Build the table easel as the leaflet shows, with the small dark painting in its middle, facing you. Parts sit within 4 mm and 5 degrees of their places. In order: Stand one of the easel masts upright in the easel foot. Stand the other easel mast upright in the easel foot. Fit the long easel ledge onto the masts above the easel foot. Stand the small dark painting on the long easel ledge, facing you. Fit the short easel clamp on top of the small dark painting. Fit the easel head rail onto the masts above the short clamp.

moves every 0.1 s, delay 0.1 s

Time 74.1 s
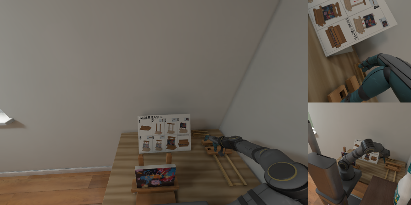C533 R602665361512598513463492593076t513495605i518583605m503584606e583577272

R557519515499522499500
R546527513499518499500
R533533509500513498500
R518532505500507498500
R508525502500503499500
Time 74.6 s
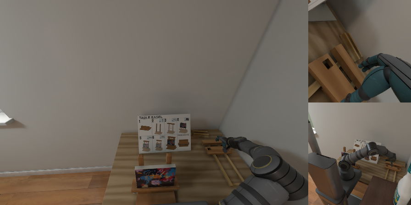C533 R625675366516598507493494600076t513495605i518583605m503584606e587587282

R501514501
hold
hold
hold
hold
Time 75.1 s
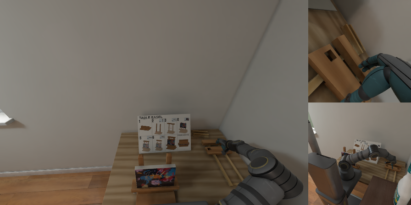C533 R628681367517598507495494600076t513495605i518583605m503584606e589592283

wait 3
R499506501
R499513501
R499520501500501500500
R500522500t500501500i500497500m500498500
R500520500t500504500i500495500m500496500
R499515500i500495500
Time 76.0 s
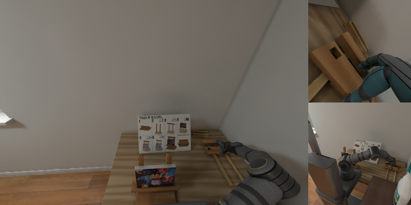C533 R627687367517598506496494600075t513495605i518582605m503584606e591596284

R499509500i500495500m500496500
Rt500503500i500495500m500496500
Ri500499500m500496500
Rt500503500i500501500m500495500
Rt500503500m500495500
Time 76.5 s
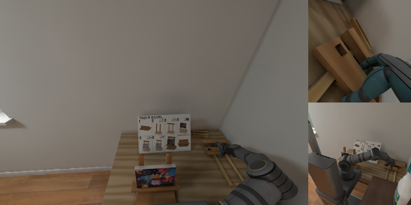C533 R627691367517598506496494600063t513501605i518576605m503577606e592599284

Rm500495500
Rt500502500m500501500
Rt500502500
hold
Rt500503500
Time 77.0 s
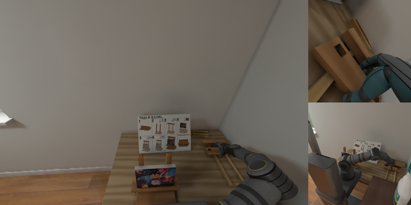C533 R627691367517598506496494600059t513504605i518577605m503575606e592599284

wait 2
Rt500502500
Rt500503500
hold
Rt500500499i500498500
Rt500507499i500493500m500496499
Rt500515499i499488500m500493499
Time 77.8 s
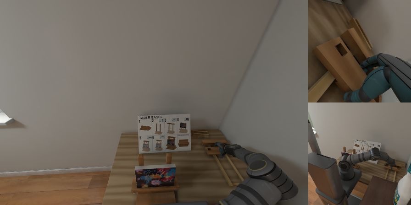C533 R627691367517598506496494600056t513507605i518576605m503576606e592599284

R500497500t501519498i499487500m500492499
R499488499
R496481493499500500500t501521497i500486499m500491499
R486482478495500499500
R476487463491501499500
R466489454488501498500
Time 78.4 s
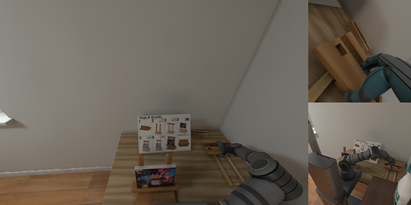C533 R625687364518598505496496600052t513508605i518573605m503574605e590593283

R460487453487501498500
R455482456487501498500
R452476462487501499500
R450469471489501499500
R448464481490501499500
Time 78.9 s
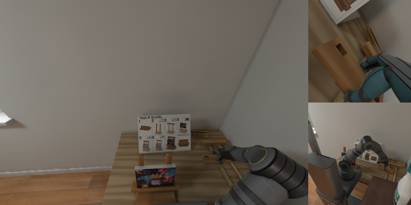C533 R610681346520597489497512599052t513508605i518573605m503574605e575572280

R448459491492501500500
R449456500494501500500
R451453507496500500500
R452453511497500500500
R452452513
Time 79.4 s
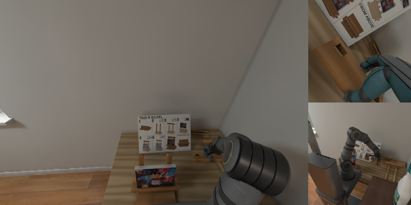C533 R585662340521595476499525597052t513508605i518573605m503574605e549559276

R452453512
R451454509
R450455505500500501500
R449456501501499501500
R448458497
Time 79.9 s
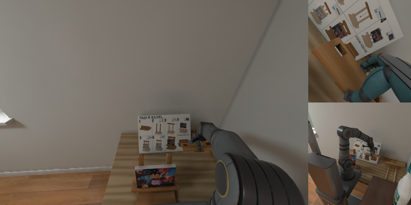C533 R566644345521594475499526597052t513508605i518573605m503574605e538555264

R447460493502499501500
R447461489503500501500
R447463485503500502500
R447465481503499502500
R447467477504499502500
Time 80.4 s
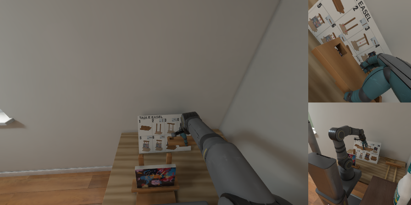C533 R540624342521596479498522597052t513508605i518573605m503574605e533555250

R447469473505499501500
R448471470505499501500
R449474467505499502500
R449479466505499502500
R453488466505499502500
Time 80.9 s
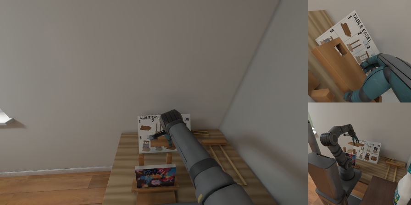C531 R517606334520597487495515599052t513508605i518573605m503574605e532555239

R464506472504499501500
R476521479e508505487
R488525489501500501500e511501496
R496520495e510499500
R500511499
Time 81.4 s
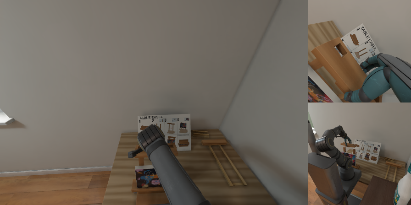C531 R501609322519598493494509599052t513508605i518573605m503574605e534559230

hold
R501501501
R501500501
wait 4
R502500502
hold
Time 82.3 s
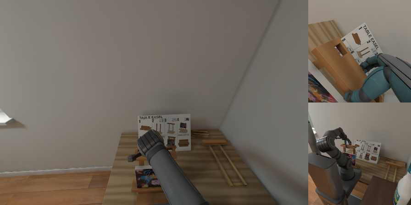C531 R501612322518598493494508599052t513508605i518573605m503574605e535559230

hold
hold
hold
R500501501
R500503501
R500505501499499501500
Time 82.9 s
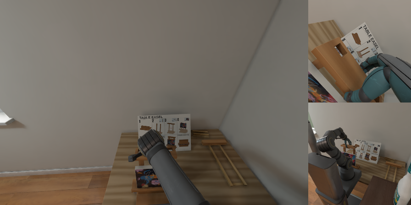C531 R501613322518598493494508599052t513508605i518573605m503574605e535559231

R500506501
R500506501
R500507501499500500500
R501507500
R501506500
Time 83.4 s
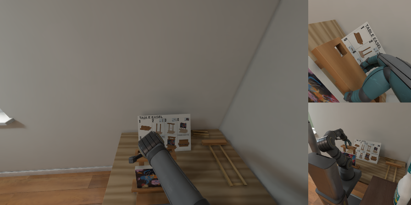C531 R501616322517598492493510599052t513508605i518573605m503574605e535558231

R501506500
R501505500
R501506500
R501506499
R501506499
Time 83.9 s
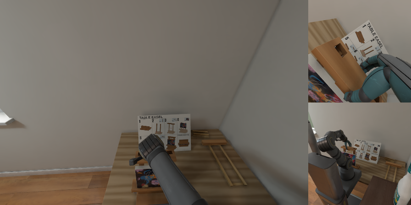C531 R501618321517598491493510599052t513508605i518573605m503574605e535558231

R501505499
R500505500
R500506500
R501506499
R501506499
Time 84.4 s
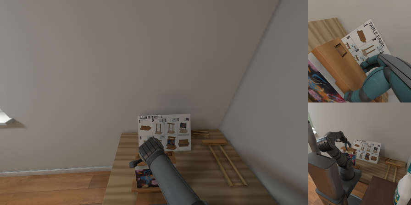C531 R501621321517598491493510599052t513508605i518573605m503574605e535559231

R501506499
R501506499
R501506499
R501506499
R501506500
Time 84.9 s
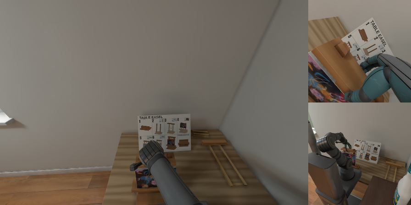C531 R501624320517598491493510599052t513508605i518573605m503574605e535559231

R501506500
R501505500
R500505499
R500506499
R501506499
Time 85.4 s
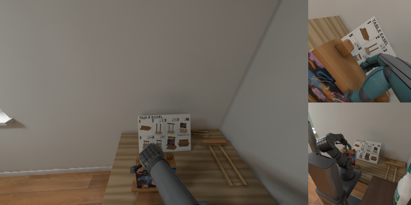C531 R501627319517598491493510599052t513508605i518573605m503574605e534559231

R501506499
R501506499
R501506499
R501506499
R501505499
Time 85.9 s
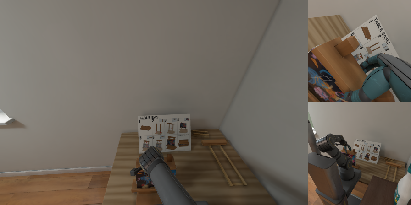C531 R501630318517598491493510599052t513508605i518573605m503574605e534559231

R501505499t500516498i500490500m500494500
Rt500506500i500497500m500498500
Rt500499500i500501500m500501500
R500499501t500499500i500501500m500501500
Rt500498500i500501500m500502500
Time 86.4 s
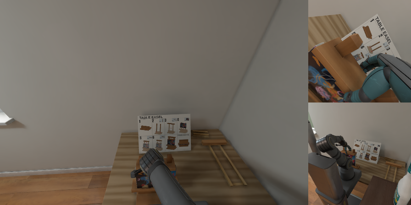C531 R501632318517598491493510599055t513507605i518575605m503575605e534559231

Rt500498500i500502500m500502500
Rt500493500i500505500m500505500
Rt500492500i500508500m500507500
Ri500506500m500505500
Ri500501500m500501500
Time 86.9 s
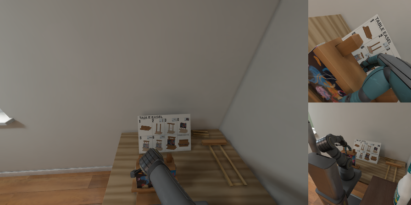C531 R501631318517598491493510599069t513499605i518582605m503581605e534559231

hold
Ri500498500
hold
hold
R501494502
R501485503
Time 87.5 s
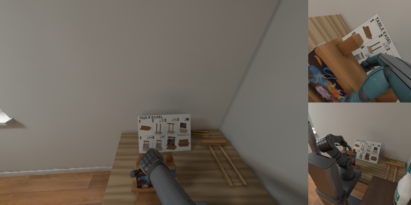C531 R501631318517598491493510599071t513498605i518581605m503581605e534559231

R505474507
R512465511499500499500i500499500
R524463518t500506500i500495500m500494500
R536466524498501497500t500509500i500495500m500490500
R546472528498501497500t500504500i500495500m500495500
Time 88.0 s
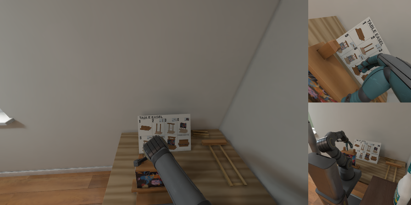C531 R506619322518598490493511599065t513500605i518578605m503578605e535559231

R551479531498501496500t500503500i500495500m500495500
R554488533499501497500t500502500i500498500m500499500
R554498534499501497500t500509500i500494500m500497499
R553508534500501498500t499500500i500499500m500499500
R551517533501501498500t500507500i500494500m500496500
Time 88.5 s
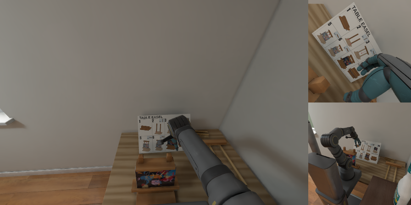C531 R529612336522597487495514599050t513508605i518572605m503572605e536555238

R550524532t500498500i500501500m500500501
R549528532502500499500i500501500m500501500
R548530531
R548531531502500499500
R547531530502500499500
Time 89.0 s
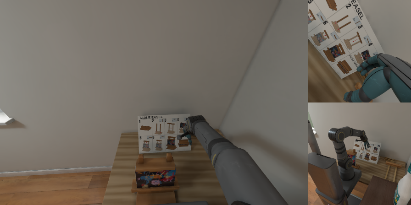C531 R549622349523597488496513599051t513508605i518571605m503572605e537551253

R548532530503500500500
R548532529
R548532529503500500500
R548533528503500500500
R548533527503500500500
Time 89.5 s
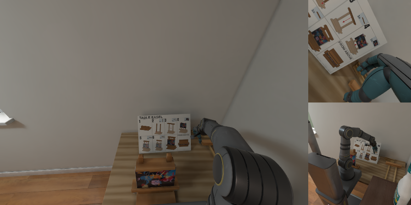C533 R572641358523597491497510599052t513507605i518572605m503572605e540556269

R548534526503500500500
R547534526503500501500
R547535526503500501500
R547534526504500501500
R547534526
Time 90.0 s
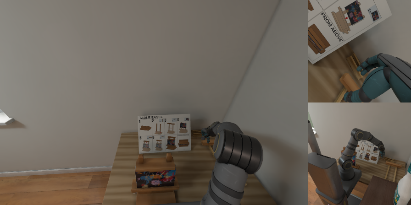C533 R594656369522597494497507600052t513507605i518572605m503572605e552564288

R547534526504500501500
R546534526
R546534526504500501500
R543532524
R538529522503500501500
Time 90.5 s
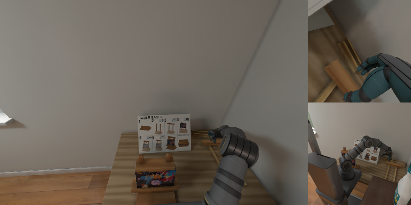C533 R616671380522598498497503600052t513507605i518572605m503572605e569582299

R530522518503500501500
R521516513
R512509508
R505504504
hold
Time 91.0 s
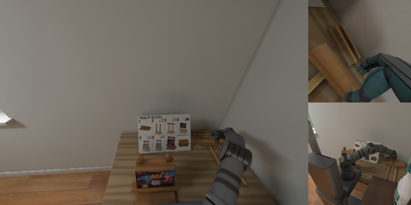C533 R627680386521598500497500600052t513507605i518572605m503572605e577599304

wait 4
R499499500
hold
hold
hold
R499506500
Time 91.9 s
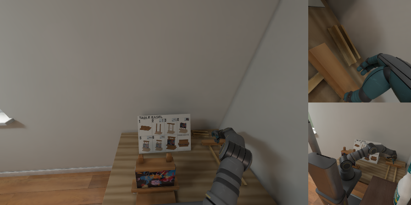C533 R627680386521598501497500600052t513507605i518572605m503572605e577599304

R499513500
R499520500
R500521501501500500500t500502500i500497500m500497500
R500519501t500504500i500495500m500495500
R500514501i500495500m500495500
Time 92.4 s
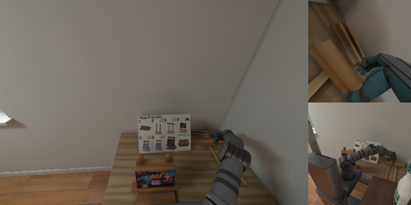C533 R627685386521598501497500600051t513507605i518571605m503572605e578603305

R499508500t500503500i500495500m500495500
Rt500504500i500495500m500495500
Rt500504500i500495500m500495500
Rt500504500i500495500m500495500
Rt500504500i500495500m500495500
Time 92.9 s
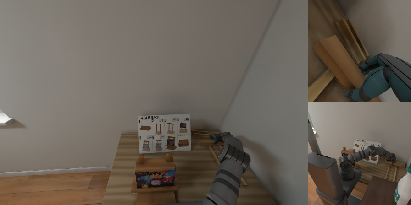C533 R627689386521598501497499600038t513513605i518563605m503563605e579605305

Rt500505500i500495500m500495500
R500500500t500501500i500499500m500499500
Rt500509498i500495499m500498499
Rt501517496i500491497m500496498
Rt502522494i499487496m500494497
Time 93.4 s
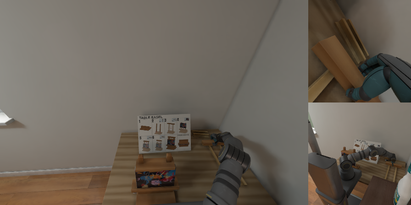C533 R627689386521598501497499600033t513514605i518560606m503560606e579605305

Rm500493498
Rt502521495i499486497m500492498
hold
R500498500
R499490500
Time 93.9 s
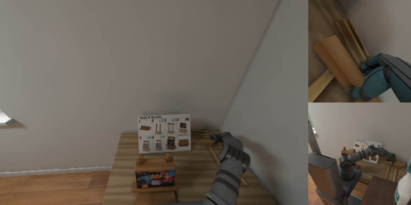C533 R627689386521598501497499600030t513516604i517559605m503560605e579606305

R496480498
R485470493
R472465486499500499500
R460462480
R455461476498500500500
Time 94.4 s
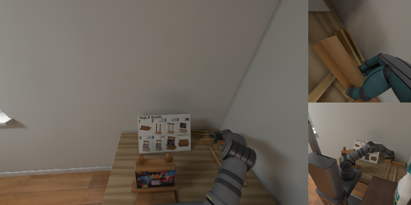C533 R620679383521598501497500600030t513516604i517559606m503559605e576595302

R453460475
R452460475498499501500t500521495i500486496
R452460475498499500500
R452460475
R452460475498500500500
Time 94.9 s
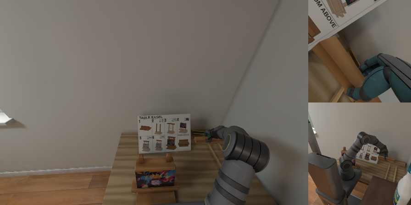C533 R599662372521598500496501600030t512516604i518559605m503559605e563572292

R452460475497500500500
R452461475
R452462475
R452462475498500501500
R451462474
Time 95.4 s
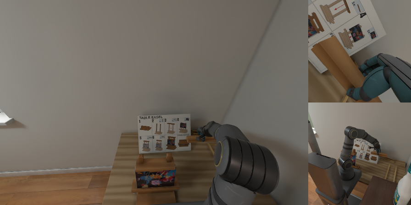C533 R578644361522598497496504600030t512516604i518559605m503560605e545558277

R451463474497500500500
R451464474
R450464475497500500500
R450465475
R449467474497500500500
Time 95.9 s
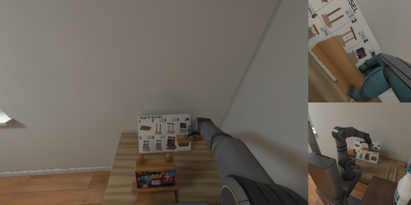C533 R555628350522597495495507600030t512516604i518559605m503560605e536555256

R447470473
R446474472497500500500
R445477472
R444481472497500501500t503521495
R442484472
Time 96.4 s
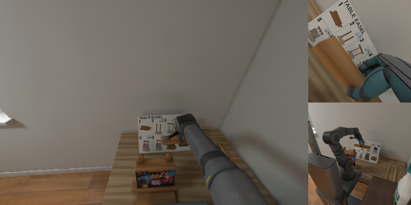C531 R532613342522597492494509599030t512516604i518559605m503560605e533553244

R441488471497500501500
R442491471
R447494473497500500500
R454496477
R469502484
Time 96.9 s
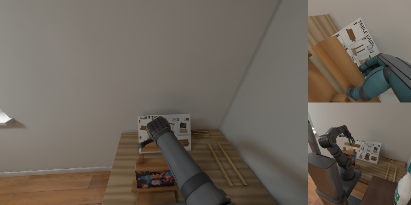C531 R507609329522597489494513599030t513516605i518559605m503559605e532556237

R483508491
R495508496
R499504499
hold
hold
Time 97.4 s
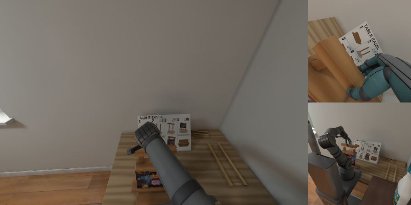C531 R501611325522597488494513599030t513516605i518559605m503559605e532556236

hold
hold
R501500502
hold
Rt501521495m501493498
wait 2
R501501501
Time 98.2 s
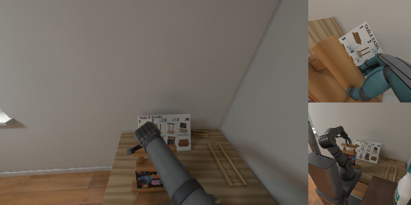C531 R501611326522597488494513599030t513516605i518559605m504559605e532556237

R502503501
R502505500499500501500
R502506500
R501506500500499501500
R501506500
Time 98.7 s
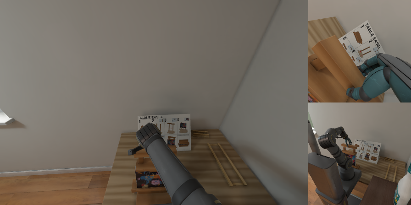C531 R501613326521597487494514599030t513516605i518559605m504559605e532556237

R501506500
R501506500
R501506500
R501506500
R501506499
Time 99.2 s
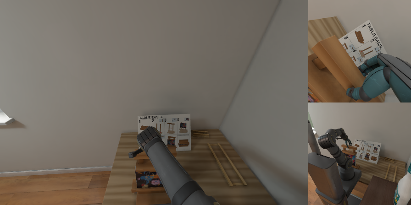C531 R501616325521597488493514599030t513516605i518559605m504559605e532556236

R501506499
R501506499
R501506499
hold
R500502500
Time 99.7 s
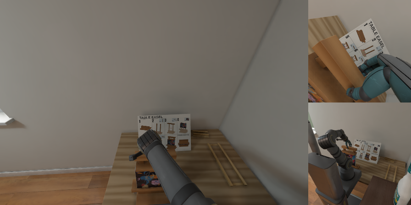C531 R501619324521597488493514599030t513516605i518559605m504559605e532556236

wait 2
R501500501
Rt501517496i499489497m500494498
Rt500507499i500496499m500498499
R501499501t500499500i500501500m500501500
Rt500499500i500501500m500501500
R501498501t500498500i500501500m500502500
